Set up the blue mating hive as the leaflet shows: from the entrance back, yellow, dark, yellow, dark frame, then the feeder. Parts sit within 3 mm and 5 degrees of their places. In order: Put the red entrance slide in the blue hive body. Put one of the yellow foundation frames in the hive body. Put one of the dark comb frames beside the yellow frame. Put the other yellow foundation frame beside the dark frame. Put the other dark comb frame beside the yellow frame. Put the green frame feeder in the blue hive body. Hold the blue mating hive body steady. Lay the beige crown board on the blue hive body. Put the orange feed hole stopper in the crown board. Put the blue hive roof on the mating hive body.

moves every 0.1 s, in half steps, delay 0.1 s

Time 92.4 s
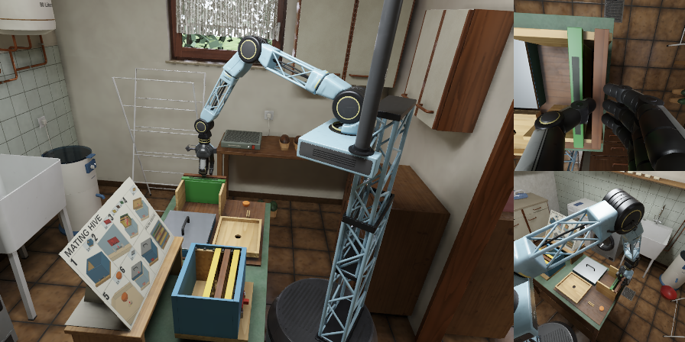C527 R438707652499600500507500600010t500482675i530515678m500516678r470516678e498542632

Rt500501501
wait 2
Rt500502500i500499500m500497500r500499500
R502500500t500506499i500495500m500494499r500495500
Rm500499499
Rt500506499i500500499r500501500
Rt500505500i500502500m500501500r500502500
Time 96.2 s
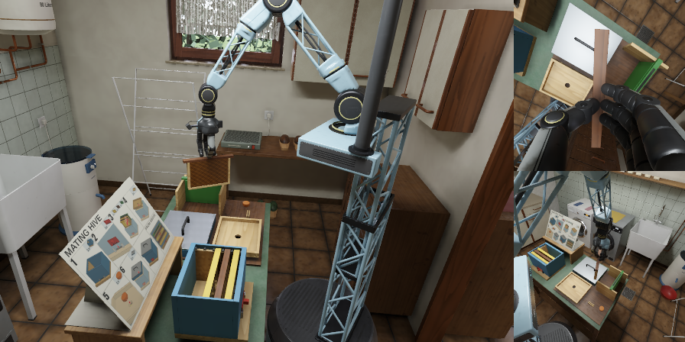C527 R451653594499600499459500591000t500489675i530511678m500511678r470511678e520491599

R526498389498474500500
R525498393498474500500
R525498393500472500500
R522498388500472500500
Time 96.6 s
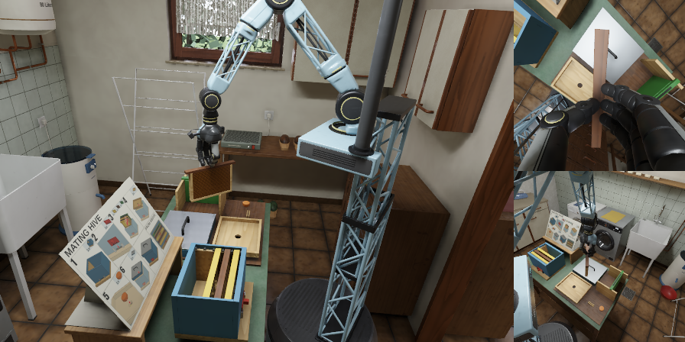C527 R456653571500600499443500582000t500489675i530511678m500511678r470511678e519489588

R521498386498474500500e496500454
R518498389498474500500e493504456
R516498391498474500500e492506451
R512498388500474500500e491508449
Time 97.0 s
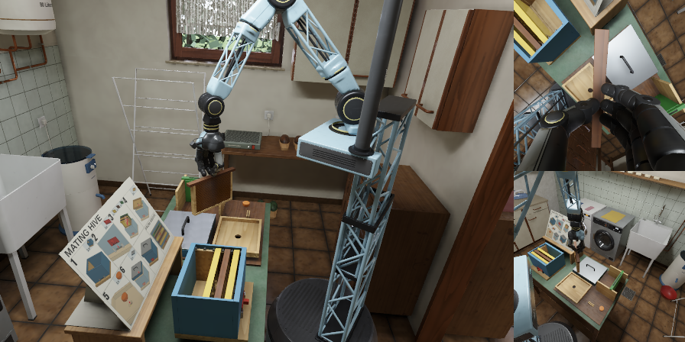C527 R460653548500600499428500569000t500489675i530511678m500511678r470511678e518489577

R510498388500474500500
R508498387500474500500
R508498389498474500500
R504498388498472500500
